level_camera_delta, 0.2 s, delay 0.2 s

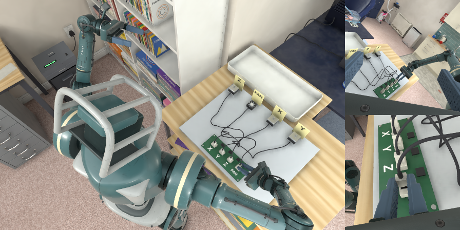R 231 1167 359, -53 57 63, 76 0 65, 15. L -206 715 754, 93 12 -34, -27 -37 -89, 110. Base. Camera 1236, -7 87 48, 100 8 0

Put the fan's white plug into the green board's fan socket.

R499511500500500500485 L500500500
